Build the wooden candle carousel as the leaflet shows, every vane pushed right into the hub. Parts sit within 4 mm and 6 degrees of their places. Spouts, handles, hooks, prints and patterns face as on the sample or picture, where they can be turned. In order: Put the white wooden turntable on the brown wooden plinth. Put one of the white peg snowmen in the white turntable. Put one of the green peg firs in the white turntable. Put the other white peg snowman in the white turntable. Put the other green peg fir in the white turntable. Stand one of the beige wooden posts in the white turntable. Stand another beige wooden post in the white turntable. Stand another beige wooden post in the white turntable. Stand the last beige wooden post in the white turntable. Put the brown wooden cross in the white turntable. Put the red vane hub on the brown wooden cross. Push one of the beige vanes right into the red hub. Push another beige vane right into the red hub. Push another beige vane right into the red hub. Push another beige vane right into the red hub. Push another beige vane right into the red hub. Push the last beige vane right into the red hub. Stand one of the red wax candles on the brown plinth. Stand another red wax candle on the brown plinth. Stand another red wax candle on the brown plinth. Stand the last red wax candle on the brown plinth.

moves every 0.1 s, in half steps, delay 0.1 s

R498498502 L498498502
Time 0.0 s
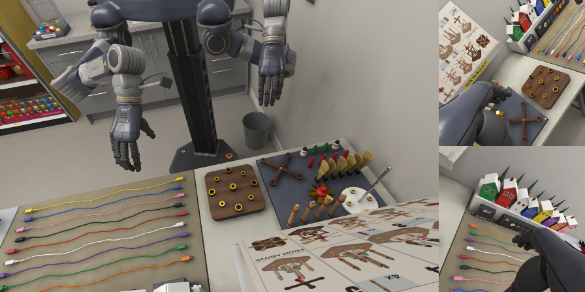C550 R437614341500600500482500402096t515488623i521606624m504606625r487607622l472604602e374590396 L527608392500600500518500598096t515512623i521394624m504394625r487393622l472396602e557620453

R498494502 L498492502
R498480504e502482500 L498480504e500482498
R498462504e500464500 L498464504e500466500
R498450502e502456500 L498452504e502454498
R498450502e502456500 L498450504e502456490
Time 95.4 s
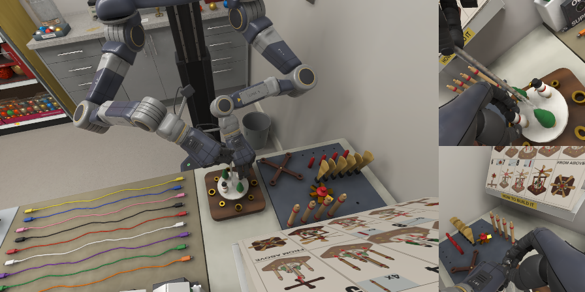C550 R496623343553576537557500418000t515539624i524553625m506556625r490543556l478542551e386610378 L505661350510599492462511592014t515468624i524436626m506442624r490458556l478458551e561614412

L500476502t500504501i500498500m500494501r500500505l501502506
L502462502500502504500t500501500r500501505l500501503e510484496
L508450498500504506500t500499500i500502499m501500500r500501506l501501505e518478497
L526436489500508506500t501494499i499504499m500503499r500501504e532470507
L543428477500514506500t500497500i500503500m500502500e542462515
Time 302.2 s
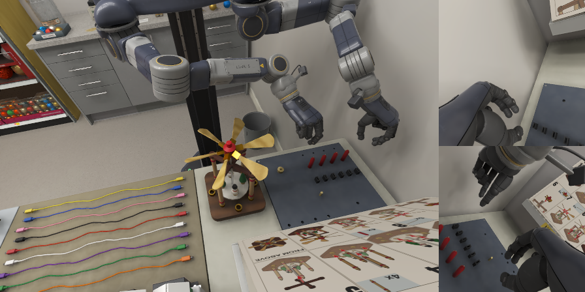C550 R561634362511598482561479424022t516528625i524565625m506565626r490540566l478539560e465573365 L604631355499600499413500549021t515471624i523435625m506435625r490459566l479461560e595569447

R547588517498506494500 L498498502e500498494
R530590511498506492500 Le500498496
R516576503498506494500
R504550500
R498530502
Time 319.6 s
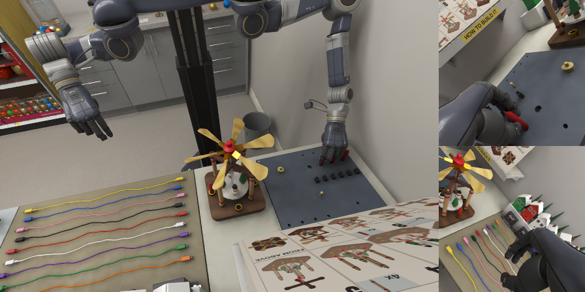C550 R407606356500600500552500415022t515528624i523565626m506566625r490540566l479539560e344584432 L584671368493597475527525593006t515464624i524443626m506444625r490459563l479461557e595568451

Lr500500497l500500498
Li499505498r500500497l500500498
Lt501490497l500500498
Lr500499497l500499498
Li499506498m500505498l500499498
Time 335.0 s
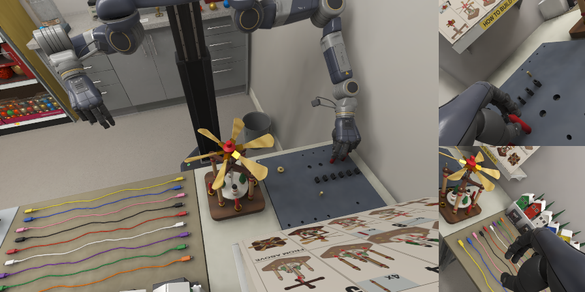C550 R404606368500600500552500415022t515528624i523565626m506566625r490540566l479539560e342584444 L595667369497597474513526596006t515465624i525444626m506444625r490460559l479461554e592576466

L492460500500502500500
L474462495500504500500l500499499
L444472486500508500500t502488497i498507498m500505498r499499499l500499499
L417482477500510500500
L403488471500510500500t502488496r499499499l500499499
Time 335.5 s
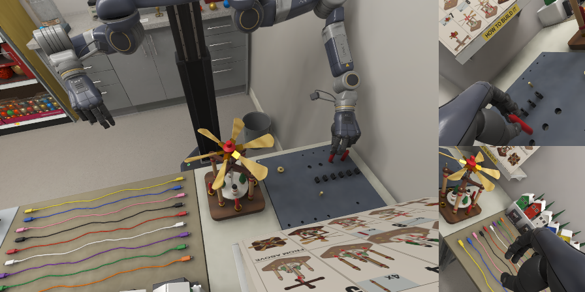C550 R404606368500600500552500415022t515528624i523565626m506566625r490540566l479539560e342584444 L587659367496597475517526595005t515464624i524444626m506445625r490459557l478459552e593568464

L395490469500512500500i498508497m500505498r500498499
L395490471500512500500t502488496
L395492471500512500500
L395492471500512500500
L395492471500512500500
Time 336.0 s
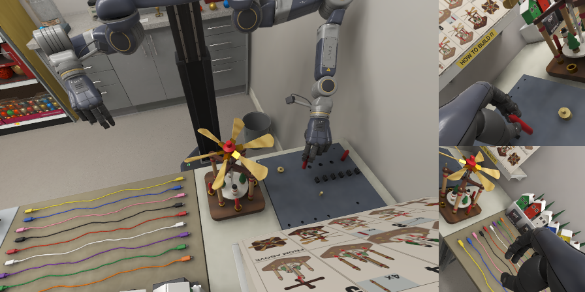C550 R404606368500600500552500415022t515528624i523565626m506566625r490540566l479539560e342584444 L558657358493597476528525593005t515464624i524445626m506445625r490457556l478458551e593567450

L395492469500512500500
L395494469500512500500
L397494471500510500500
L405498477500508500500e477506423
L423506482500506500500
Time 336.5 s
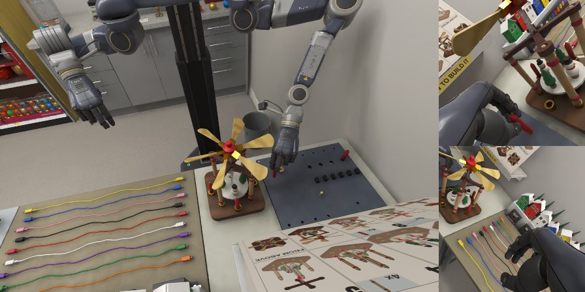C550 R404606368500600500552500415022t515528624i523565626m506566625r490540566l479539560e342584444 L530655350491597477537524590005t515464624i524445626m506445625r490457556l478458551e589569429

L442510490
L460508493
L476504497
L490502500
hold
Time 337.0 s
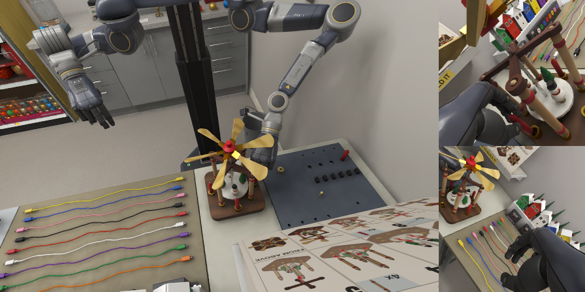C550 R404606368500600500552500415022t515528624i523565626m506566625r490540566l479539560e342584444 L518657347491597478539524589005t515464624i524445626m506445625r490457556l478458551e586572422

hold
hold
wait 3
L502500504
hold
hold
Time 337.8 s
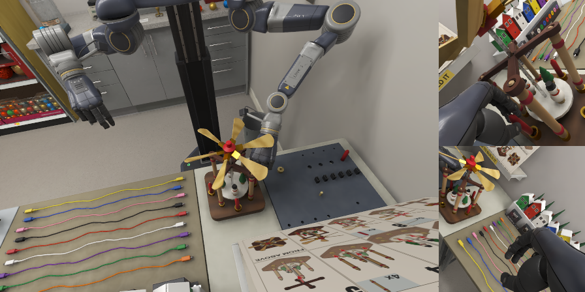C550 R404606368500600500552500415022t515528624i523565626m506566625r490540566l479539560e342584444 L518658347491597477539524589005t515464624i524445626m506445625r490457556l478458551e586573422

hold
L498500500504500502500
L496500498508500502500
L496502498
L496506502
L500508504
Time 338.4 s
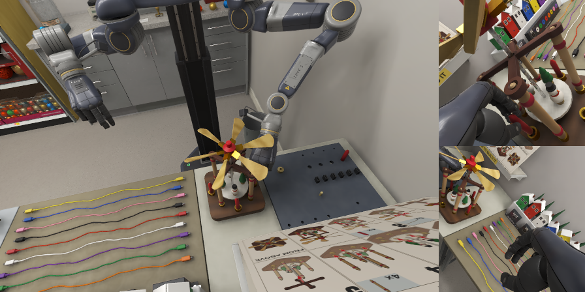C550 R404606368500600500552500415022t515528624i523565626m506566625r490540566l479539560e342584444 L517658347490598481539521590005t515464624i524445626m506445625r490457556l478458551e584571419

L502508502500500500500
hold
L500502502
hold
hold
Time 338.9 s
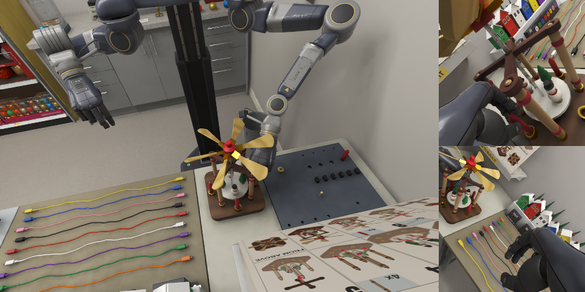C550 R404606368500600500552500415022t515528624i523565626m506566625r490540566l479539560e342584444 L517660347490598481539521590005t515464624i524445626m506445625r490457556l478458551e584572419

L500504502t502481493i497510496m500508496
L500508502t503477491i497512495m500510495
L502512502t503476491i497513495m499511495
L502516502
L502518502
L502520502
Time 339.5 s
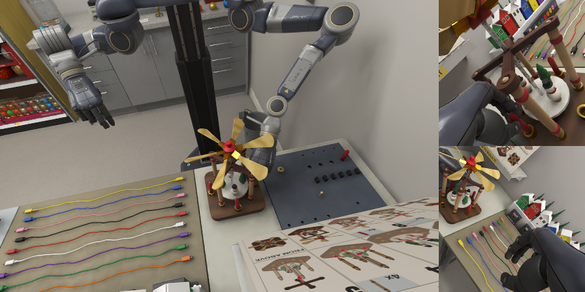C550 R404606368500600500552500415022t515528624i523565626m506566625r490540566l479539560e342584444 L517661347490598481539522590001t514461624i525444626m505445625r490457556l478458551e584574420

L502518502
L502516502
hold
hold
hold
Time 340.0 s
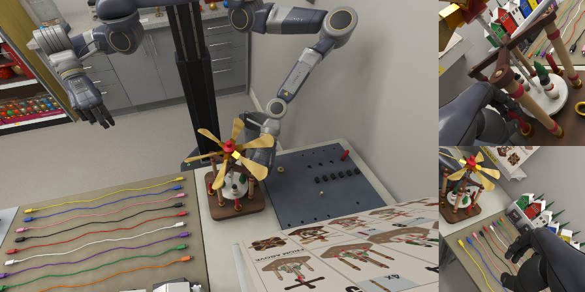C550 R404606368500600500552500415022t515528624i523565626m506566625r490540566l479539560e342584444 L517663347490598481539522590000t514458623i526443626m505448624r490457556l478458551e585576420

L502510504498500502500
L504508504496500504500
L506506508492500506500
L506504508490500506500
L504502506492500504500
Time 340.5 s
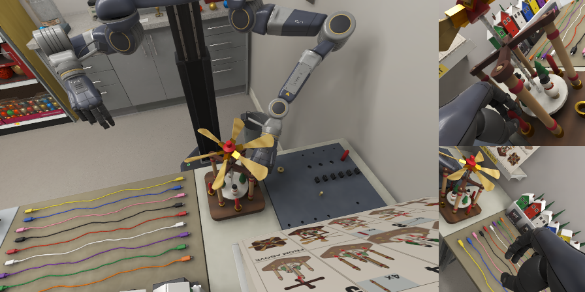C550 R404606368500600500552500415022t515528624i523565626m506566625r490540566l479539560e342584444 L517663348486596476538528588000t514457622i526443627m505449624r490457556l478458551e587583427

L502500502t503484493
Lt502490496i496510496m501502498r500501502l500501501
Lt501503500i498500498m501493500r500501504l501501503
Lt501512502i498494499m501487502r500503507l501503506
L500498502t500514502i498493499m501486502r500502508l501502507
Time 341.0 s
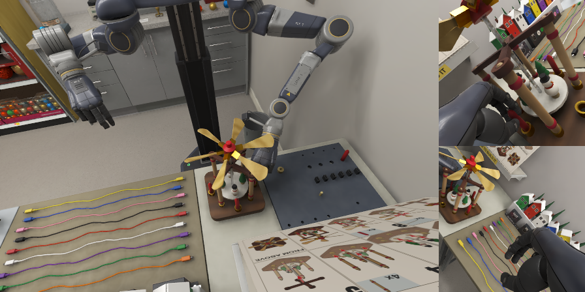C550 R404606368500600500552500415022t515528624i523565626m506566625r490540566l479539560e342584444 L518664348485596475538529588004t515460623i526438626m505445623r490459560l479460554e587585429

Lt500512502m501487503
Lt500505500i497499498m502488502r500500502
Lt500501500m502489502r500500501l500500501
Li496504498l500500501
Li496506498m503491502
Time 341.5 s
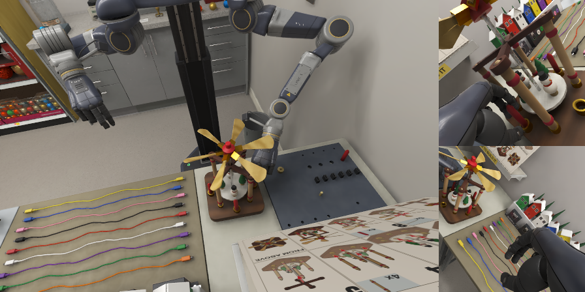C550 R404606368500600500552500415022t515528624i523565626m506566625r490540566l479539560e342584444 L518664348485596475538529588024t515471624i526429626m505436624r490460566l479461559e587585429

Li495509499m503492503
Li495510498
Li495512498
Li496513497m504491503
Li496514497
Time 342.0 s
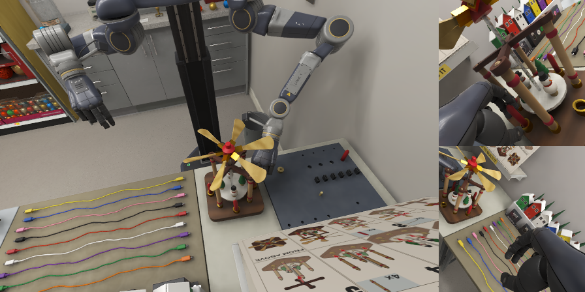C550 R404606368500600500552500415022t515528624i523565626m506566625r490540566l479539560e342584444 L518664348485596475538529588023t515471624i525429626m505437624r490460566l479461560e587585429

Li496515497m504490504
Li495516496m504489504
L498496504500500502500i495517496
L500498502i495517495m504487504
L500502502i495518495m505487504
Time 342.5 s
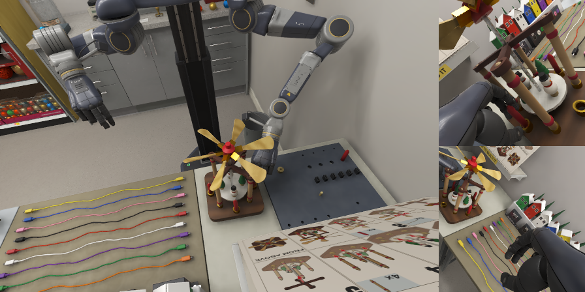C550 R404606368500600500552500415022t515528624i523565626m506566625r490540566l479539560e342584444 L518663348485596475538529588022t515471624i525430627m506438624r490460566l479461560e587584429

L500504500i495519494m505486504
L500508500i495520494m505485504
L500510498i495520493m505484504
L500510498i495521493m506484505
L500512498i495522493m506483505
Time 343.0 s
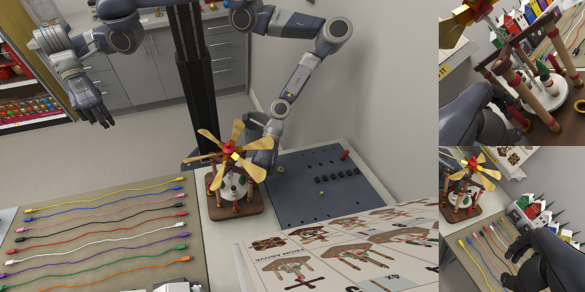C550 R404606368500600500552500415022t515528624i523565626m506566625r490540566l479539560e342584444 L518664347485595474538530588021t515471624i525431626m506439624r490460566l479461560e587585429

L500514500i495522493m506482505
L500514500i495523492m506481505
Lm506480505
Li495524492m507479506
Li495524491m507478506
Lm507477506
Li495525491m507476506
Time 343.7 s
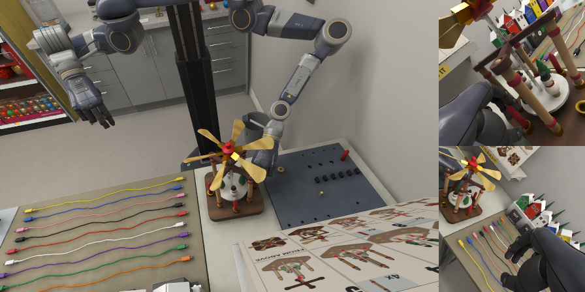C550 R404606368500600500552500415022t515528624i523565626m506566625r490540566l479539560e342584444 L518664346484595474538530587020t515471624i525432626m506439623r490460566l479461560e587587429

hold
L500514500i495526490m507475506
Lm508474506
L500516498i495527490m508473507
L500516496i495527489m508472506
L500512494i499518492m501494501
L506508500i501511495m494516497
L510506502t500495499i503493503m494516496
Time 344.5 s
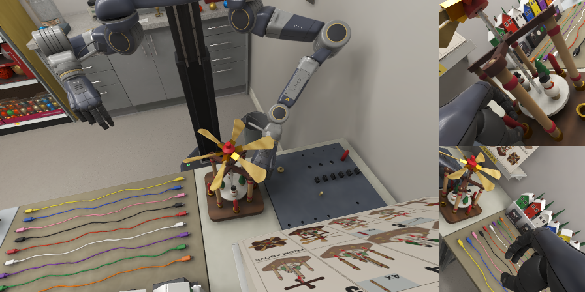C550 R404606368500600500552500415022t515528624i523565626m506566625r490540566l479539560e342584444 L516666345484595475538530588024t515472625i518450620m512417629r490460566l479461560e586587427

L510504500t501489497i504489504m496514495r500499498l500500498
L508504498t501487496m498508496r500500497l501500497
L504500496t500492498m499504498
L500498498t499499500i501498501m500501500r500500497l501499497
Lt499503501i501498501m500498501r500500497
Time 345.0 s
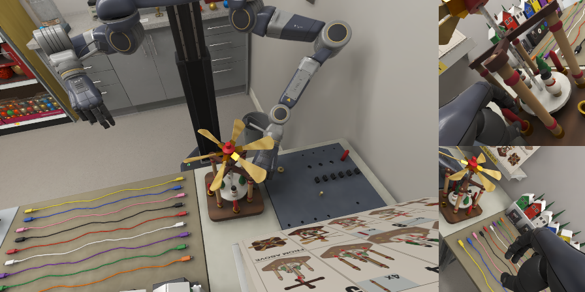C550 R404606368500600500552500415022t515528624i523565626m506566625r490540566l479539560e342584444 L517666344485596475538529588012t516464623i523438624m506435624r490460563l479461556e586587426

Lt499502501i501499501
Lt499508502i501498501m500501501r500501503l500500502
Lt499506502
L500494502
L502490502t500501500r500500502l500500502
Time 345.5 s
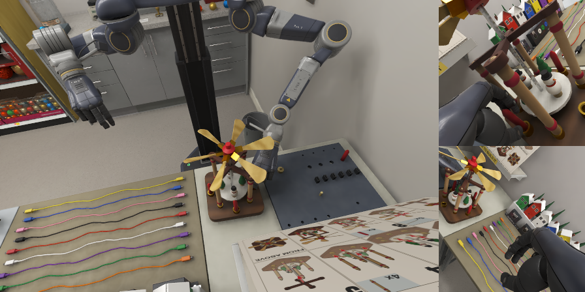C550 R404606368500600500552500415022t515528624i523565626m506566625r490540566l479539560e342584444 L517666344485596475538529588021t515472625i524436626m506435625r490461564l479460557e586587426

L502486502
L502488502r500499501
L500492502r500499501l500501501
hold
hold
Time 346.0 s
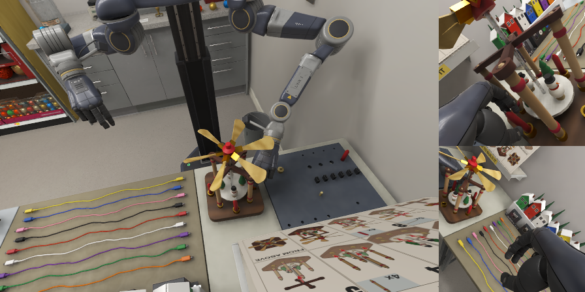C550 R404606368500600500552500415022t515528624i523565626m506566625r490540566l479539560e342584444 L518664344485596475538529588021t515471625i524436626m506435625r490460566l479461559e586584426

Lt500495500i500505500m500504500
Lt500494500m500505500
Li500506500m500505500
Lt500495500i499506500m500505500
Lt500495500i499506500m500505500
Lt500497500i499501500m500500499
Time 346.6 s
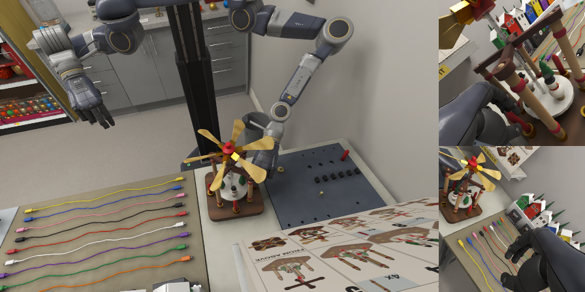C550 R404606368500600500552500415022t515528624i523565626m506566625r490540566l479539560e342584444 L518664344485596475538529588010t515466625i524441626m506440626r490460566l479461559e586584426

Lt501495498i499503498m500502498
Lt501491496i499505497m500504497r500500497l500499498
Lt501488495i499508497m500507497l501500497
Lt501489496i499507498m500506498
Lr500500497l501499497
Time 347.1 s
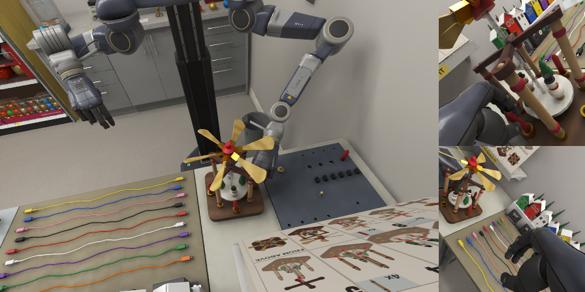C550 R404606368500600500552500415022t515528624i523565626m506566625r490540566l479539560e342584444 L518664344485596475538529588006t515464624i524443625m506442625r490460564l479461557e586584426

Ll501500498
Lr500500497l500500498
Lr500500497l500500498
hold
Lr500499497l500499498
L500502502
L500504502498500498500
L498506506494500494500r499499499l500499499
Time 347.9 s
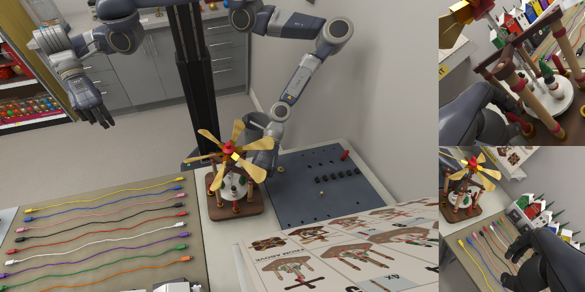C550 R404606368500600500552500415022t515528624i523565626m506566625r490540566l479539560e342584444 L517664344485596475538529588006t515464624i524444626m506442625r491459558l479460553e586584426

L496506508490500490500
L494504508490500490500e498522510
L494504506492500490500r500499499l500499499e496516502
hold
hold
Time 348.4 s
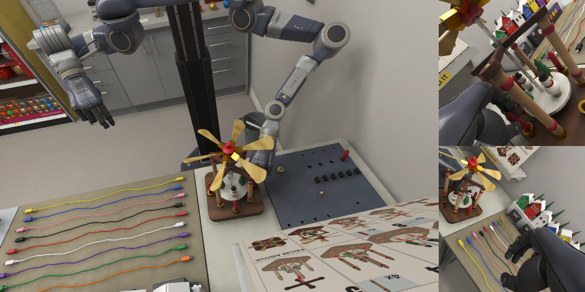C550 R404606368500600500552500415022t515528624i523565626m506566625r490540566l479539560e342584444 L517664345492594467540533585006t515463624i524444626m506442625r490458556l478458551e586590429

hold
L500504502t502486496i498507498m499507497r500499500
L500506502t502486495i498508497m499508496
L500508502t502485495
L502510502t502486495
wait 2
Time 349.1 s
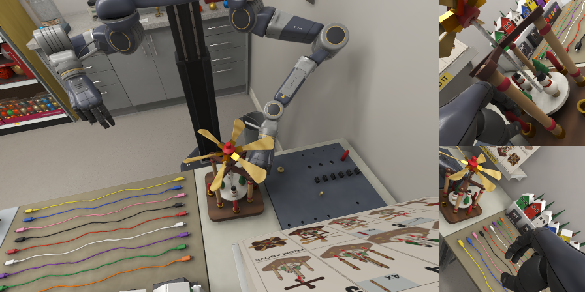C550 R404606368500600500552500415022t515528624i523565626m506566625r490540566l479539560e342584444 L517664345492594467540533585005t515462624i524444625m506442625r490457556l478458551e586590429

hold
L500504500t501493498i499504499m500504499
L502500500t500501500i500501500m500501500
Lt500502500i500499500m500499500
L502498500t500503500i500497500m500497500
L500488502t500503500i500496500m500496500
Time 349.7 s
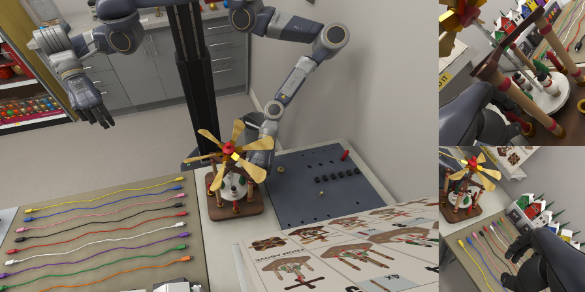C550 R404606368500600500552500415022t515528624i523565626m506566625r490540566l479539560e342584444 L517664345492594467540533585007t515464624i524443626m506441625r490457556l478458551e586590428

L502476502t500505500i500492500m500494500r500501502l500501501
L510470504m500497500r500502504l501502505
L522468507500498500500t500504501i499496500r500501503l500501503
L552470512500492504500i499500500m501500500r500501506l501502505
L581474519502484508500l500501504
